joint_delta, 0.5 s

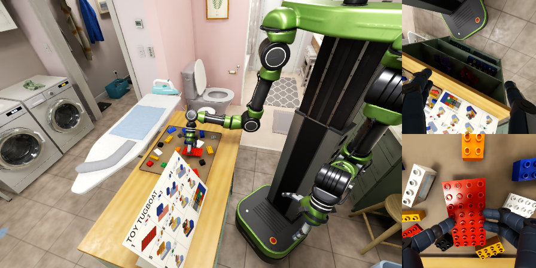R joints 41 3 98 41 -96 100, 434 -428 40, 0 1 -100, -70 -71 -1, 44, tips 0 -31 129, 12 30 131, -12 29 131. L joints 6 -16 142 -8 -101 -128, 360 212 182, 4 -40 -92, 56 77 -31, 126, tips 0 75 145, 12 -74 147, -12 -74 147. Torso joints 719. Base. Camera 787 325 880, -37 -66 -65, -84 54 -6

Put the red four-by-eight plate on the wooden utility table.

R645539496508466509485t500515494i500488496m500488496 B500500500
